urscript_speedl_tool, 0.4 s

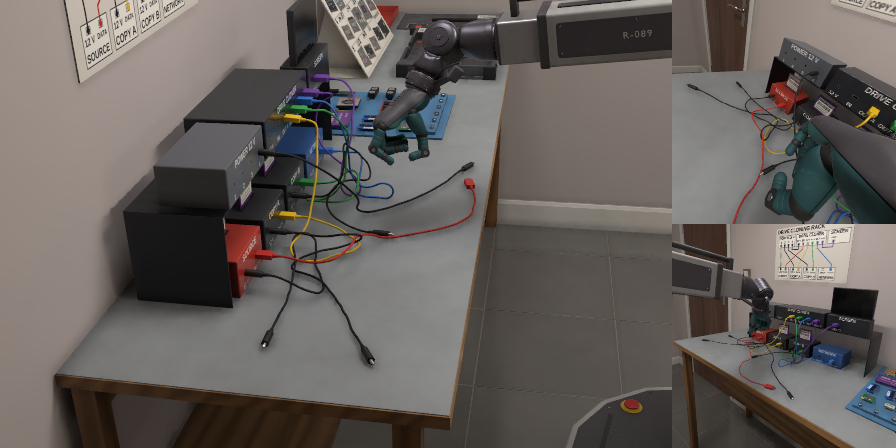R 91 645 1474, 11 95 -28, -97 4 -24, 11, tips 17 27 104, 17 69 105, 6 36 87, -8 31 78, -18 32 71. Base. Camera 777, -2 46 89, 100 4 0

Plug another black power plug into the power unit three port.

speedl(in_tool([0.039, -0.032, 0.049, 0.20, -0.11, -0.68]), a=5)
rq_move(225)
set_thumb([0.000, 0.000, 0.000])
set_index([0.000, 0.000, 0.000])
set_middle([0.000, 0.000, 0.000])
set_ring([0.000, 0.000, 0.000])
set_little([0.000, 0.000, 0.000])
set_base([0.000, 0.000, 0.000])
